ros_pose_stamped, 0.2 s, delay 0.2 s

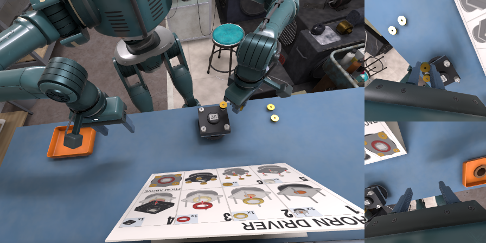R 426 -189 164, 0 -1 -100, -36 -93 1, 68. L 494 163 110, -1 1 -100, 34 -94 -1, 24. Base. Camera 705 -56 587, -45 8 -89, 41 90 -13
right_pose: {position: {x: 0.4261, y: -0.1891, z: 0.1636}, orientation: {x: 0.983, y: -0.181, z: 0.003, w: 0.004}}
right_gripper: {position: 0.0677}
left_pose: {position: {x: 0.4941, y: 0.1629, z: 0.1098}, orientation: {x: -0.985, y: -0.170, z: 0.004, w: 0.006}}
left_gripper: {position: 0.0237}
base: {forward: 0.0000, left: 0.0000, turn_left: 0.000}

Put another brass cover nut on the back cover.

right_pose: {position: {x: 0.4262, y: -0.1888, z: 0.1638}, orientation: {x: 0.983, y: -0.181, z: 0.003, w: 0.004}}
left_pose: {position: {x: 0.4970, y: 0.0681, z: 0.1122}, orientation: {x: -0.829, y: -0.559, z: 0.001, w: 0.004}}
left_gripper: {position: 0.0152}
base: {forward: -0.0001, left: 0.0000, turn_left: 0.000}
